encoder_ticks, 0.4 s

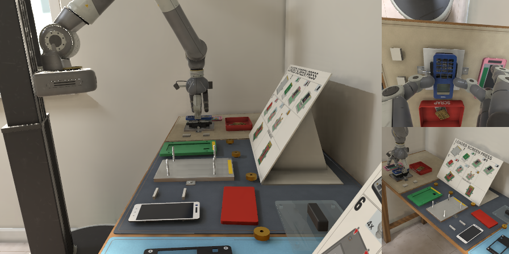R joints 10 43 6 109 -10 33 -78, 574 -37 53, 1 5 -100, 42 91 5, 39, tips 0 -35 158, 30 109 169, 0 27 161, -30 109 169. Torso joints 810. Camera 146 -1203 326, 31 92 -25, 94 -33 -6
2167,2534,2114,3283,1929,2429,1155,39,0,-35,158,30,109,169,0,27,161,-30,109,169,810

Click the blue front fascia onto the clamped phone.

2159,2545,2107,3283,1925,2413,1164,24,0,-32,157,30,108,169,0,21,159,-30,114,165,810
